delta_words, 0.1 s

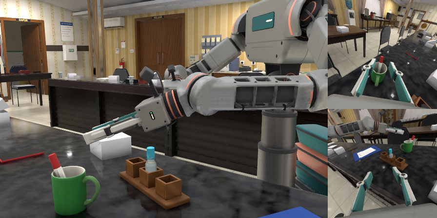R 42 203 1079, -3 41 -91, -100 0 3, 70. L -158 182 697, -93 36 11, 12 0 99, 47. Camera 374, 0 18 98, 100 1 0

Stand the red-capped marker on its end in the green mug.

R right 0 tipaway 0 L right 4 up 7 tipaway 0 open 14
